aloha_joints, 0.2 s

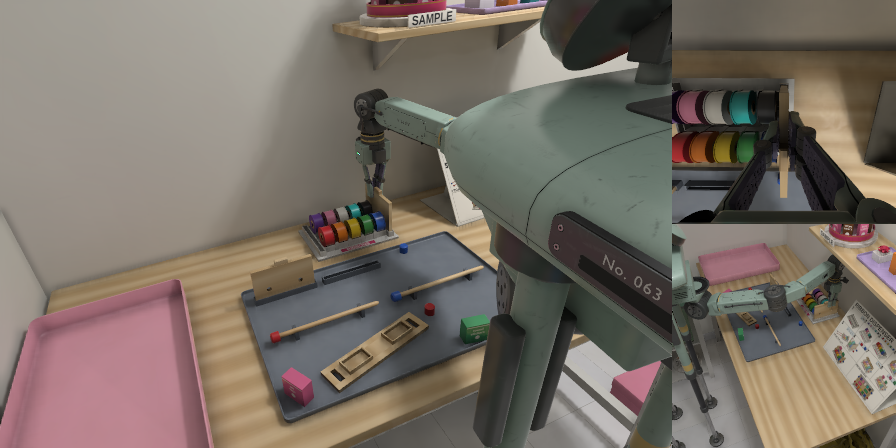R joints 27 98 -87 51 -85 97 19, 899 -15 109, 0 0 -100, 9 -100 0, 9. Torso joints 619. Base. Camera -148 392 668, 83 -23 -51, -30 -95 -7
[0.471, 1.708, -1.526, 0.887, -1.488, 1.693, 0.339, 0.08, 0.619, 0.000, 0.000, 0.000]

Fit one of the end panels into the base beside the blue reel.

[0.476, 1.707, -1.527, 0.898, -1.491, 1.687, 0.348, 0.00, 0.619, 0.000, 0.000, 0.000]
